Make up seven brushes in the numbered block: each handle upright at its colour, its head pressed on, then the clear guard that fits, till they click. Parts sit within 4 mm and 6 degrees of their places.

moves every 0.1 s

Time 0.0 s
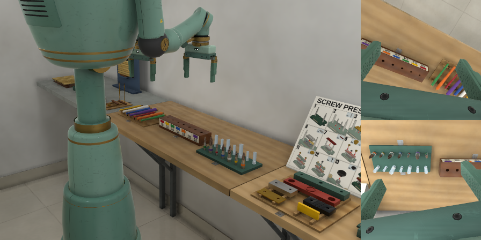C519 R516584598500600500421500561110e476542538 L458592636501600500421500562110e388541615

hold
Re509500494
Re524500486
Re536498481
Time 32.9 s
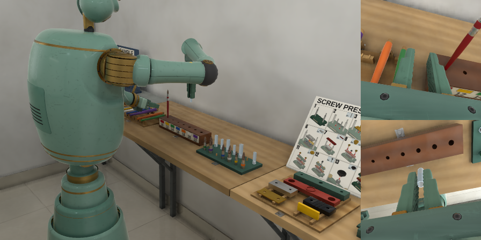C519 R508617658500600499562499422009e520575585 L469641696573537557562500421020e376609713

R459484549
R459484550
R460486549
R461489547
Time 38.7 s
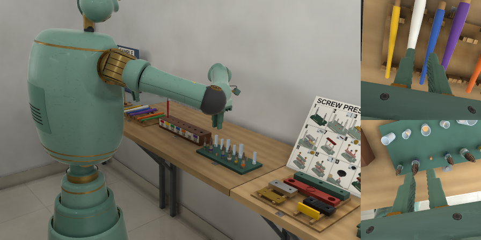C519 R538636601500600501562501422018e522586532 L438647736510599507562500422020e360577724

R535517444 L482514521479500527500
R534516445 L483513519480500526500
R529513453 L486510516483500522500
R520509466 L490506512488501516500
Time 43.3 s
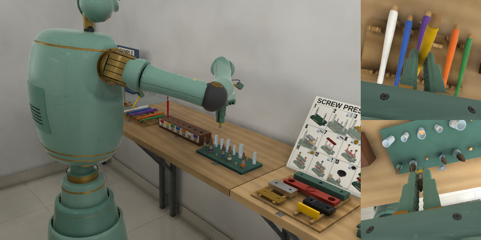C519 R537628607501600500562500422008e524583536 L449636722540586533562501422010e358578723

R474489548 L536490454521501474500
R475489548 L537490453521501474500
R475488548 L538490452519501475500
R474488548 L537491451516500478500e552550481
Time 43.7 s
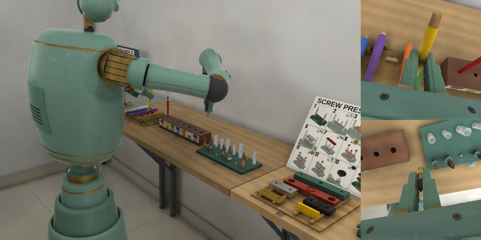C519 R527624627500600500563500422008e526581555 L464632703566554552561500421010e372594720

R475488546 L538495450512500485500
R477489543 L539500449507500492500
R482491533 L538503456
R487494522 L535503466501500499500
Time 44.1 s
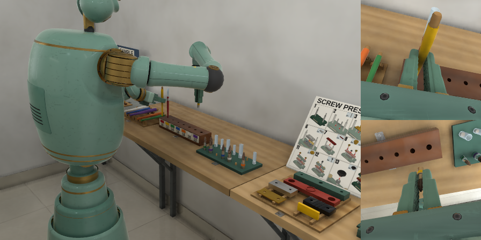C519 R517619645500600500563500422008e524577573 L480631683573538557562500421010e394612708

R494497511 L529504484
L523504499e518494497
L515503507
L509502507
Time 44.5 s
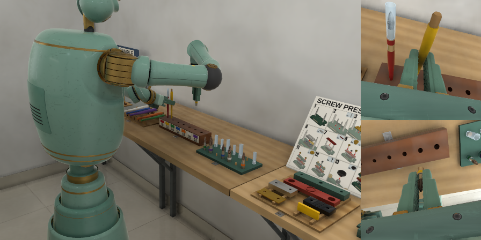C519 R516619647500600501563500422008e523577576 L490632680573537557562500421010e403612704

R499499499 L504501504
hold
hold
hold
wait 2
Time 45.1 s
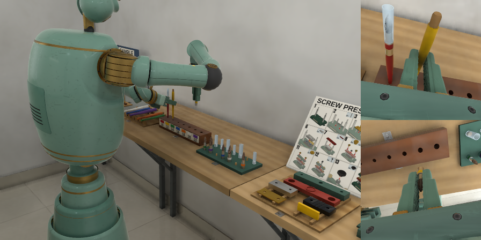C519 R516619647500600501563500422008e523577576 L491633681573537557562500421010e404611705

L500502500
L500503500
L499504500
L499505500
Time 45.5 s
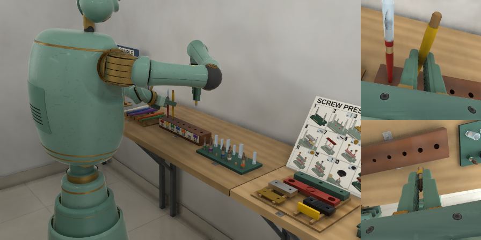C519 R516619647500600501563500422008e523577576 L491634681573537557562500421010e404611705

L499506500
L500506499
L500505499
L500505499
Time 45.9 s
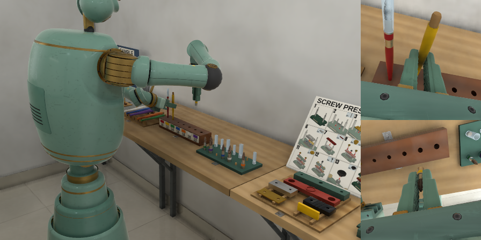C519 R516619647500600501563500422008e523577576 L491637681573537557562500421010e403612704

L499505500
L499505500
L499506500
L500506499
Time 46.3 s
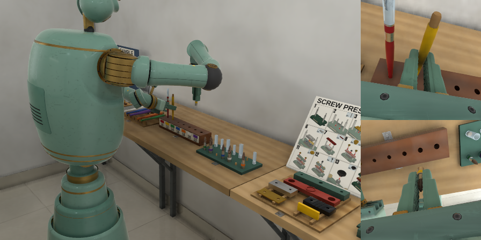C519 R516619647500600501563500422008e523577576 L491639681573537557562500421010e403612704

L500505499
L500505500
L499506500
L499506500
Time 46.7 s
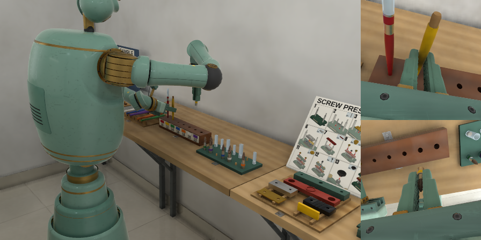C519 R516619647500600501563500422008e523577576 L491642681573537557562500421010e403613703

L499505499
L500505499
L500505500
L500505500
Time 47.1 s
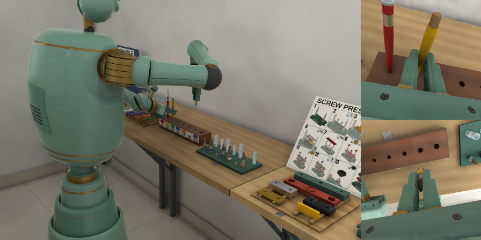C519 R516619647500600501563500422008e523577576 L491644681573537557562500421010e403614703

L499504500
hold
hold
L500500500500500500511
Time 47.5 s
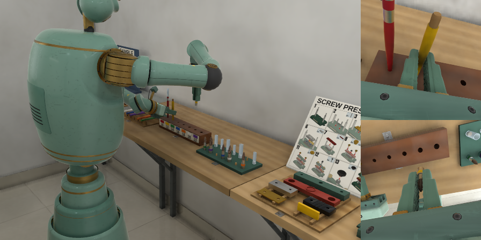C519 R516619647500600501563500422008e523577576 L491645681573537557562500421014e403614703

hold
hold
hold
R498500502 L499499499
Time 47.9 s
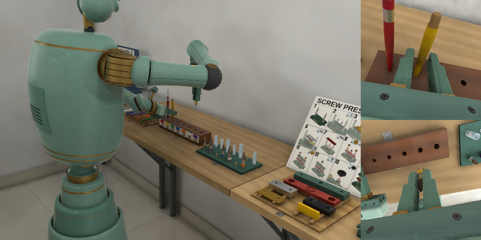C519 R516619647500600501563500422008e523577576 L491645681573537557562500421021e403614703

R494500507 L497499497
R487499516 L493498495
R477498528 L488497492
R468498537 L484496491e494504499
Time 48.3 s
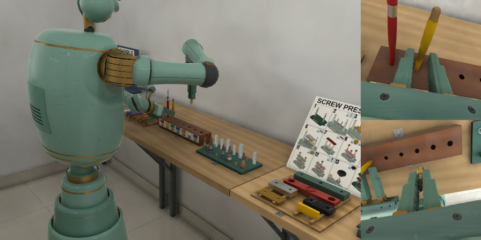C519 R509618656500600500563500422008e521576583 L488644679573537557562500421021e401615702

R464498542 L481495493
R464498544 L479495501
R464500543501501499500 L476496516
R467501539 L473496529
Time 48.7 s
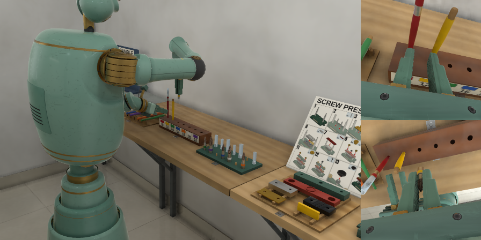C519 R494618674501600500562500422008e510574602 L478642682573537557562500421021e395615705

R476502529 L473496537
R485501518 L476496535
R494501507 L483497526e477479517
R498500502 L489498516
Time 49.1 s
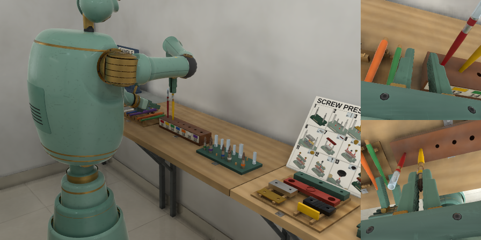C519 R489619680501600501562500422008e502574610 L470641695573537557562500421021e382606715

L495499508
L498499502
R500499499
hold
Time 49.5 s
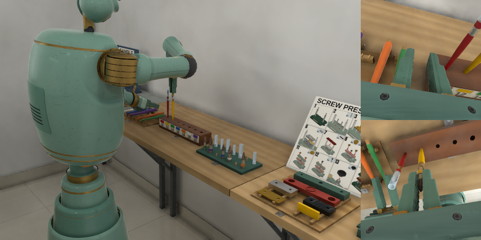C519 R489619681501600501562500422008e502574610 L469641696573537557562500421021e380604716

hold
hold
hold
R500500499
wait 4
R500501500
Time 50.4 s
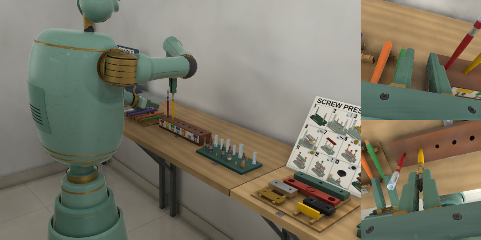C519 R489619680501600501562500422008e502574609 L469641696573537557562500421021e380604716

R501502500
R501504499
R500505499
R499506499
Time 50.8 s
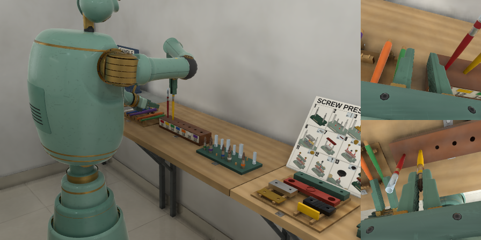C519 R489621680501600501562500422008e502575609 L469641696573537557562500421021e380604716

R499504500
hold
hold
hold
R500502500
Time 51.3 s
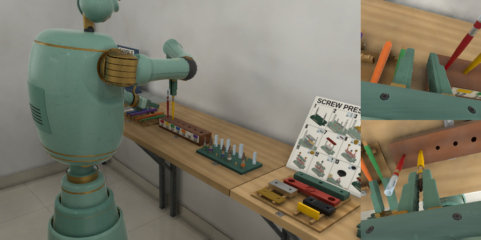C519 R489622680501600501562500422008e502576609 L469641696573537557562500421021e380604716

R500505500
R500507499
R500507499
R500508499
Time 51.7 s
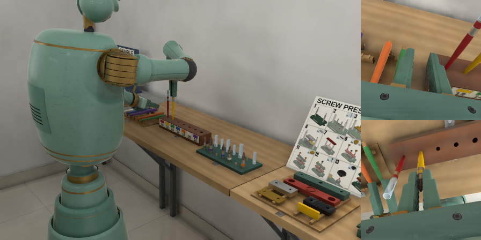C519 R489623680501600501562500422008e502577609 L469641696573537557562500421021e380604716

R500510500
R500510500
R500508499
R501504499
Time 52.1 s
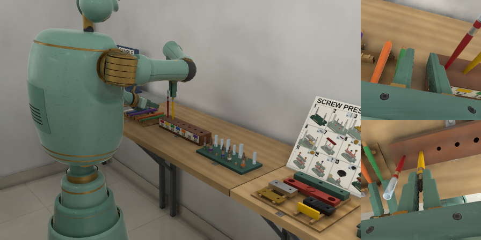C519 R489624680501600501562500422008e502577609 L469641696573537557562500421021e380604716

R501500499
R501499499
R500499499
hold
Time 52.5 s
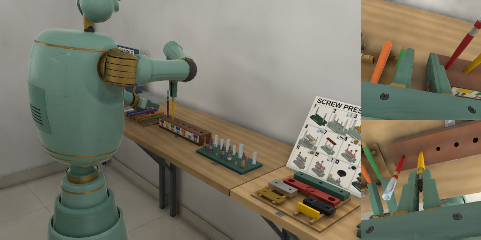C519 R489624680501600501562500422008e502577609 L469641696573537557562500421021e380604716

hold
R500499500500500500511
hold
hold
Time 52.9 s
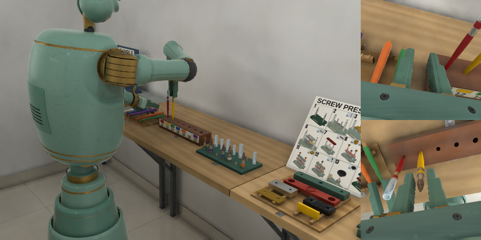C519 R490624680501600501562500422019e502577609 L469641696573537557562500421021e380604716

hold
R499499499
R499493499
R500485500
R500476500
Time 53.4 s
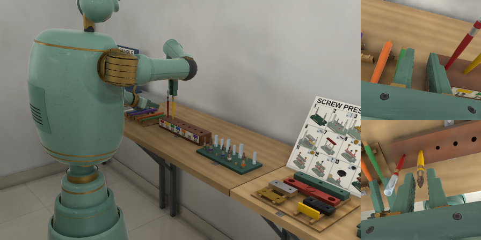C519 R489621680501600501562500422019e502575609 L469641696573537557562500421021e380604716

R500470500
R500474499
R502482497
R509492488
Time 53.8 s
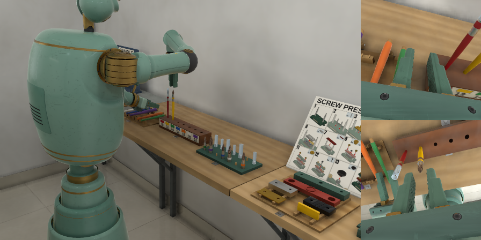C519 R490611680501600501562500422019e503568609 L469641696573537557562500421021e380604716

R517500478
R528509465
R535517456
R539522451e530523452
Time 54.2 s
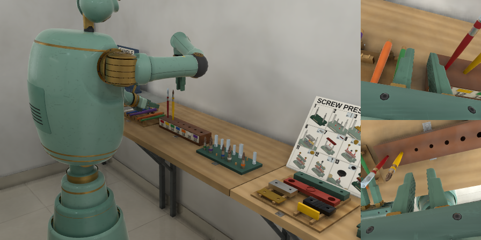C519 R500614667501600502562501422019e514572596 L469641696573537557562500421021e380604716

R540524451
R540524451
R540524450
R540524450
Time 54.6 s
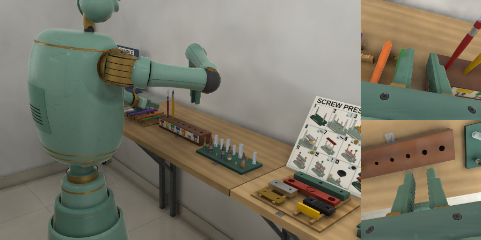C519 R517624647501600502562501422019e523581575 L469641696573537557562500421021e380604716

R540525451
R540525451499500500500
R539524451
R539523451
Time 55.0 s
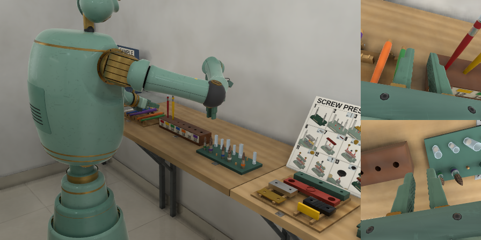C519 R534634626501600501562500422019e525588554 L469641696573537557562500421021e380604716

R539524452
R539523453
R535521456
R527516466
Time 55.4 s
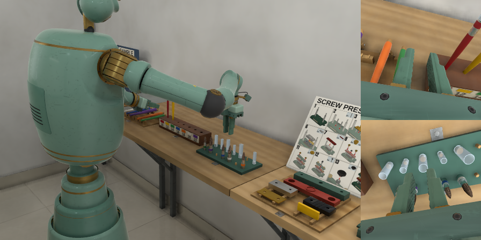C519 R550644607500600501562500422019e522591539 L469641696573537557562500421021e380604716

R517510478
R508504490
hold
hold
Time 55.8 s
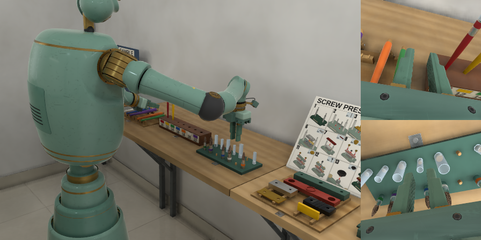C519 R554647601501600501562500422019e521592536 L469641696573537557562500421021e380604716

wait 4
R499500501
hold
hold
hold
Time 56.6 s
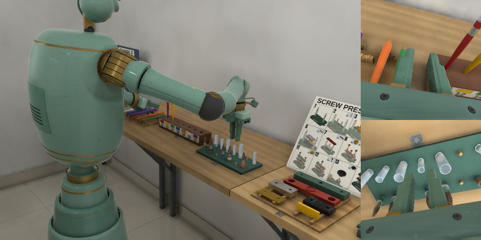C519 R554647601501600501562500422019e521592536 L469641696573537557562500421021e380604716

R500506499
R500514500
R499522500
R499524499
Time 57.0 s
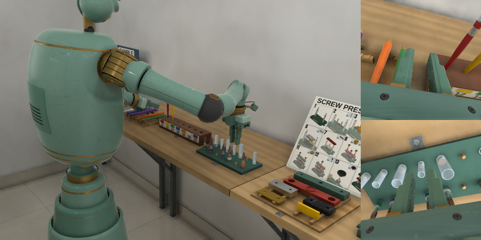C519 R554652602501600501562500422019e521594537 L469641696573537557562500421021e380604716

R499518499
R500510500
R500504500
hold
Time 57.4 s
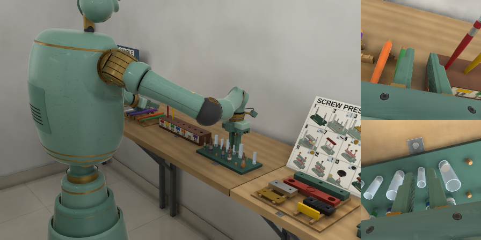C519 R554657602501600501562500422019e520597537 L469641696573537557562500421021e380604716

hold
hold
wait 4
R500500499500500500481
hold
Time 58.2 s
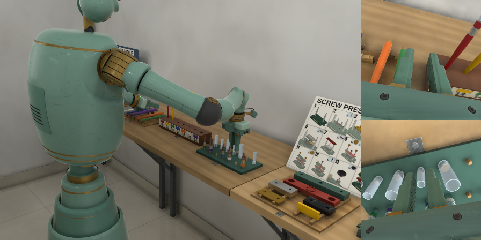C519 R554658601501600501562500422011e520597537 L469641696573537557562500421021e380604716

hold
hold
R500496500
R500489500
R499478500
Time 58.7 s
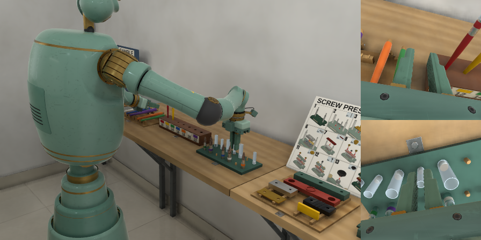C519 R554656601501600501562500422010e520596537 L469641696573537557562500421021e380604716

R499465501
R494459507
R487460516
R477466528
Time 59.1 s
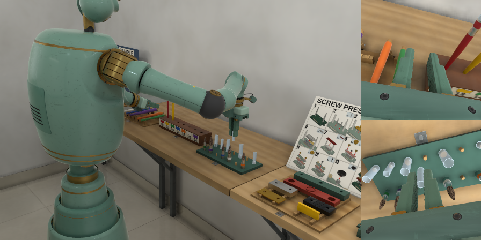C519 R552641604501600501562500422010e522590537 L469641696573537557562500421021e380604716

R468472539
R462476546
R460477548
R459477549
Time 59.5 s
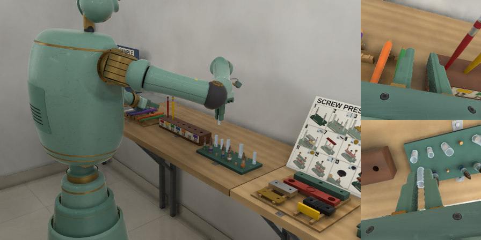C519 R537630622501600501562500422010e525585551 L469641696573537557562500421021e380604716

R459477549
R460477548
R460478548
R460478548e489485550
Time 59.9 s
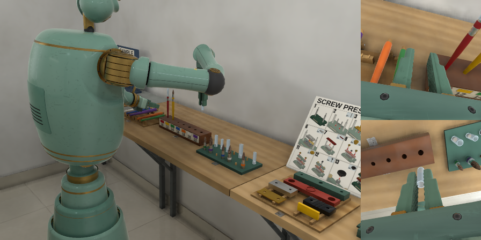C519 R520621642501600500562500422010e524578571 L469641696573537557562500421021e380604716

R460477548e485484550
R459477548e480484551
R459478548e476481549
R460481547e471484548
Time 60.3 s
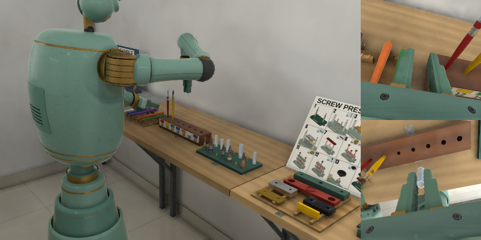C519 R504612663501600500562500422010e516571593 L469641696573537557562500421021e380604716

R462485545e468487544
R468491538
R478496527
R488499516
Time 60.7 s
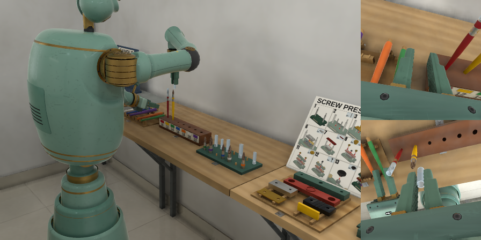C519 R490607679501600500562499422010e504566609 L469641696573537557562500421021e380604716

R495500506
hold
hold
hold
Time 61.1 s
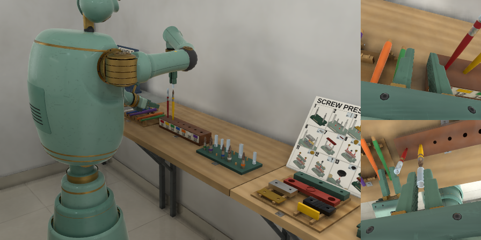C519 R489607680501600501562500422010e502567610 L469641696573537557562500421021e380604716

R501502500
R501505500
R500511500
R500515499
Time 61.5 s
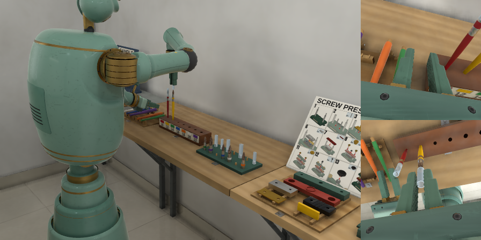C519 R489610680500600501562500422010e502568610 L469641696573537557562500421021e380604716

R500517499
R500518499
R500517500
R499514500
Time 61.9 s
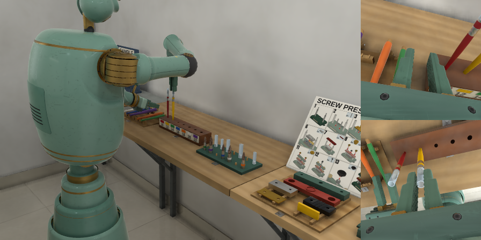C519 R490617680500600500562500422010e502573609 L469641696573537557562500421021e380604716

R499510500
R499509499
hold
hold
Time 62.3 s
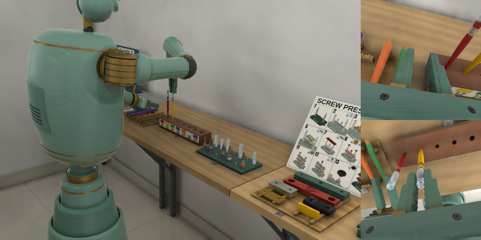C519 R489619680501600501562500422011e502575609 L469641696573537557562500421021e380604716

R501503500
R501499499
R500498500
hold
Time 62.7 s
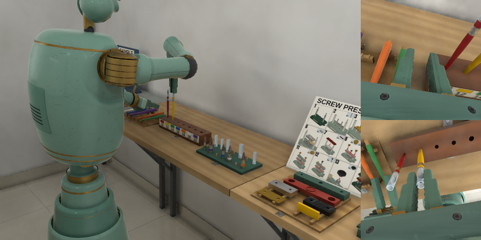C519 R490619680500600501562500422010e503574609 L469641696573537557562500421021e380604716

hold
hold
hold
R500499499500500500510
